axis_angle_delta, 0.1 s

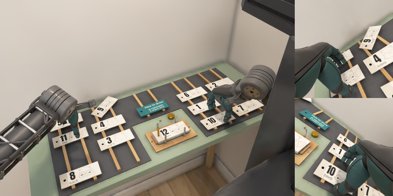R 512 -206 872, 2 1 -100, 99 12 2, 61, tips 15 8 124, 24 84 125, 7 85 125, -10 40 66. L 612 284 885, 2 0 -100, -99 -12 -2, 62, tips 15 -9 125, 23 -85 126, 7 -85 126, -10 -40 66. Base. Camera -22 193 1469, 75 -20 -63, -31 -95 -6

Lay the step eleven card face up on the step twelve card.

right position: 0.0 0.0 0.0; rotation: -0.98 0.18 -0.12 0.1; thumb: 0.0 0.0 0.0; index: 0.0 0.1 0.0; middle: 0.0 0.0 -0.1; ring: 0.0 0.0 0.0
left position: 0.7 2.4 -1.2; rotation: 0.16 -0.89 0.42 0.2; gripper: 6.2; thumb: 0.0 0.0 0.0; index: 0.0 -0.1 0.0; middle: 0.0 -0.1 0.0; ring: 0.0 0.0 0.0
